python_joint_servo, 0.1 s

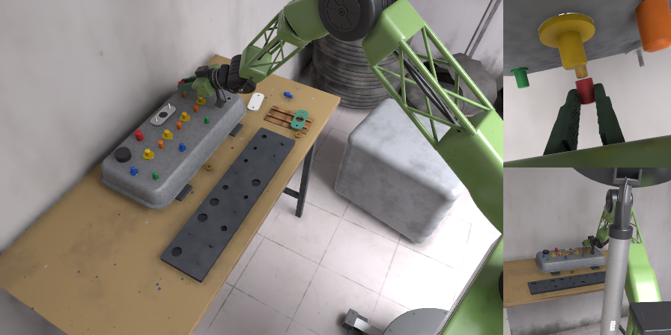R joints -1 54 88 139 33 26, 1164 107 131, 83 38 -41, -42 91 0, 21. Torso joints 623. Camera 301 666 933, 44 -46 -77, -72 -70 0
arm.servo_j([-0.017, 0.949, 1.541, 2.422, 0.584, 0.450])
arm.gripper.move(0.021)
torso.move(0.623)

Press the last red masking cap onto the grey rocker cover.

arm.servo_j([-0.017, 0.955, 1.542, 2.429, 0.589, 0.442])
arm.gripper.move(0.000)
